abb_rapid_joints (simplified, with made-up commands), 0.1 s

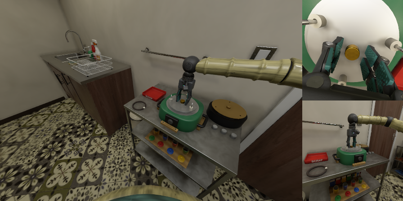R joints 118 40 72 107 110 84 -87, 700 -121 132, 0 0 -100, 50 87 0, 48. Torso joints 466. Camera 137 12 529, 79 11 -60, 14 -99 0
MoveAbsJ [117.6,40.0,71.7,106.9,109.8,84.4,-87.4], v10, fine, tool0;
g_MoveTo 48.5;
Set_torso [466.2];

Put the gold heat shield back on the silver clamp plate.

MoveAbsJ [117.8,40.0,71.7,106.9,110.0,84.7,-87.5], v10, fine, tool0;
